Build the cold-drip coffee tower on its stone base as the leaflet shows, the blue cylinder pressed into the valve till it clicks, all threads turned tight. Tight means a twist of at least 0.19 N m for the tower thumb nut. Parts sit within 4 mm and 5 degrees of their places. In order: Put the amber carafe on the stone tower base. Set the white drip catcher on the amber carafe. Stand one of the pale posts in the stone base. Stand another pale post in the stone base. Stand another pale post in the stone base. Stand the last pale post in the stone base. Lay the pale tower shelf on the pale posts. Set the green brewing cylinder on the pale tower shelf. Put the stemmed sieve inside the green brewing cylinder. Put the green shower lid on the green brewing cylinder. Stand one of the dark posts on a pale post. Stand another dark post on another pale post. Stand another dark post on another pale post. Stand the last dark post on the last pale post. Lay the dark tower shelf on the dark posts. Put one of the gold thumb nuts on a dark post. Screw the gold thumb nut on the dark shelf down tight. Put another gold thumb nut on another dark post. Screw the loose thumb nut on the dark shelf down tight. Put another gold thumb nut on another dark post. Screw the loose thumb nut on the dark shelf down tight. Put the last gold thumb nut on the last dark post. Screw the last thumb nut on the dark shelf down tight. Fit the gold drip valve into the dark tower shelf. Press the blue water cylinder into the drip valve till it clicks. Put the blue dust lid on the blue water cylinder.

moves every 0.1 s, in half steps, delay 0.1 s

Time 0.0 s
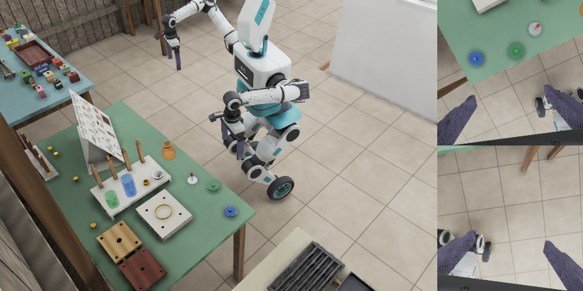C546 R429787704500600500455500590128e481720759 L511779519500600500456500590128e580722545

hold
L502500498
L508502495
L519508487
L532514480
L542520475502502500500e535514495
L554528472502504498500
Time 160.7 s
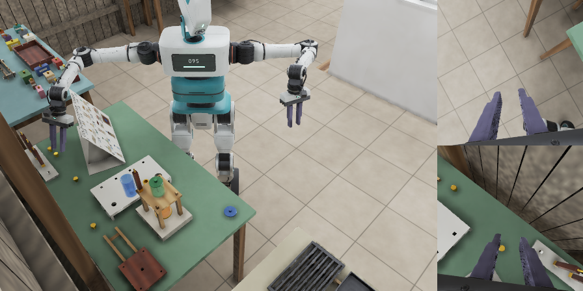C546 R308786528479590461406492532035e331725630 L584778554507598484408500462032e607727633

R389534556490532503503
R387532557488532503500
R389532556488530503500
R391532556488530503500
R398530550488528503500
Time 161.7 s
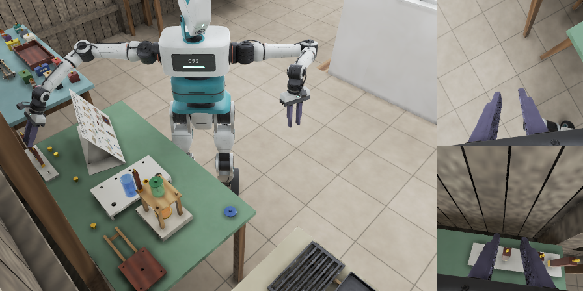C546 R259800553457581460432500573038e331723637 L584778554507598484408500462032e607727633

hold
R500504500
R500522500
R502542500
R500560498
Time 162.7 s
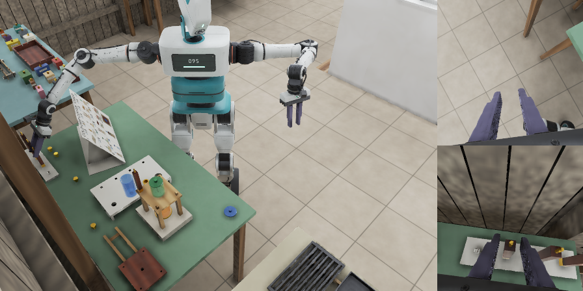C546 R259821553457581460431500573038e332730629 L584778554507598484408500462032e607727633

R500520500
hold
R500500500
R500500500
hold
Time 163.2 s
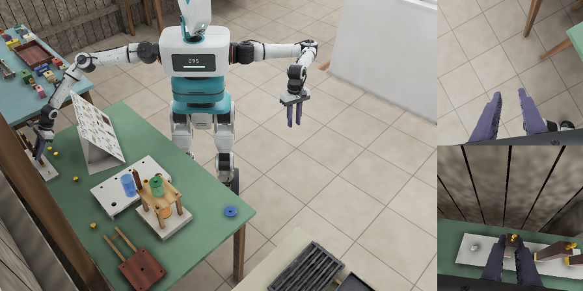C546 R259827553457581460431500573017e332733627 L584778554507598484408500462032e607727633

R500496500
R500478500
R500454500
R500424500
R506404494500498500500
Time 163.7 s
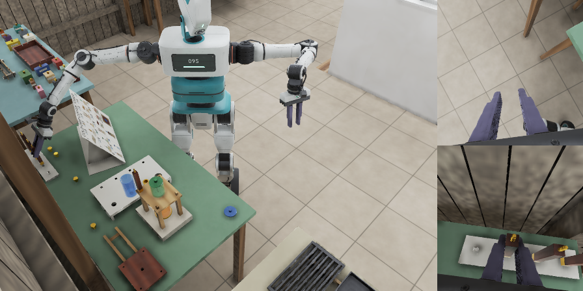C546 R259817553457581460431500573017e331728631 L584778554507598484408500462032e607727633

R532414470502490498500
R559434440506482496500
R576454420508476497500
R585464412508474497500
R589470411506474496500
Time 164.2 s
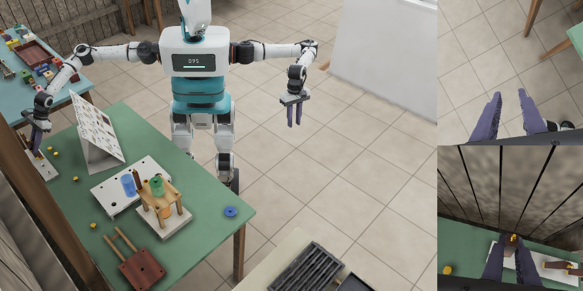C546 R275800537466584458420497560017e331726631 L584778554507598484408500462032e607727633

R589470411506472496500
R589470411506472496500
R589470411504472496500
R589470411504472496500e513508433
R587468412504474496500
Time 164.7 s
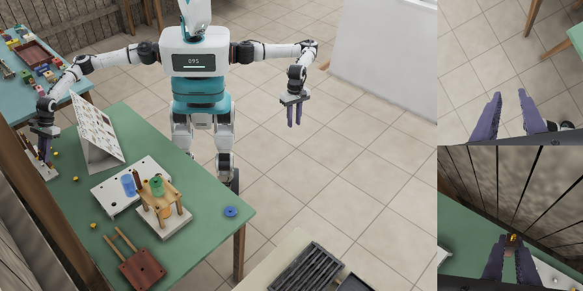C546 R300791513480587456407497537017e334731615 L584778554507598484408500462032e607727633

R589466413502474498500
R591470415502472498500
R593472417502472498500
R598472421500472496500
R604474428500472498500
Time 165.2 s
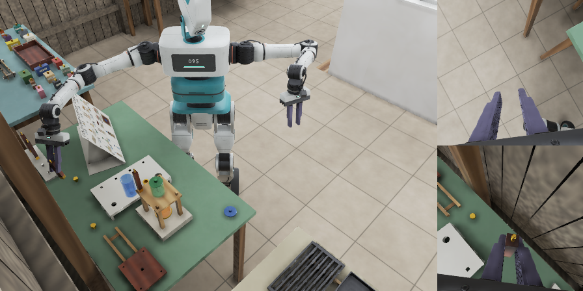C546 R325783490494589454401499511017e342732594 L584778554507598484408500462032e607727633

R607476434498472498500
R613480441498472498500e538492445
R616482447498470498500e538486449
R620484453498470498500
R622486459496472496500
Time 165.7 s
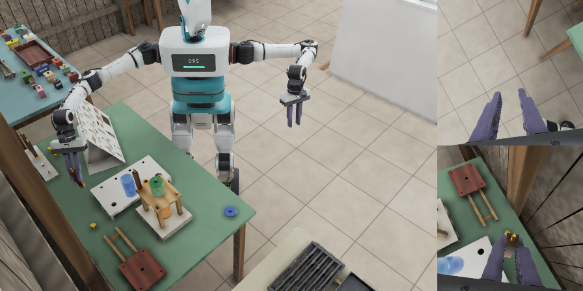C546 R353778475507589454401501486017e351730582 L584778554507598484408500462032e607727633

R623488465496474496500
R625490470496472498500
R625490470494472498500
R625490470494472496500
R625490470494474496500e555494462
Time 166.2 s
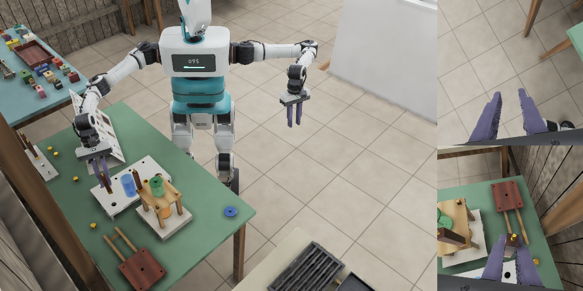C546 R387775466521586455408502461017e362730571 L584778554507598484408500462032e607727633

R625488468492474497500
R625488468492474497500
R625492470492474497500
R621498471490474497500
R606508474490478497500
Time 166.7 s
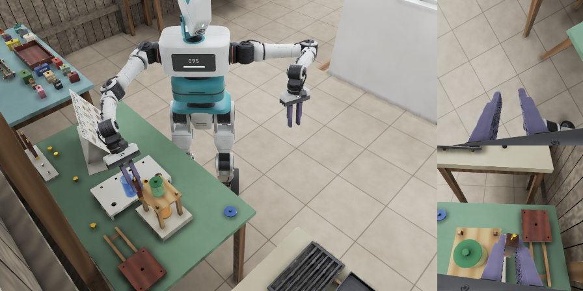C546 R422772457535583457421501439017e381729561 L584778554507598484408500462032e607727633

R568524483494486498500
R529536492496494500500
R506526496498498500500
hold
R500500500
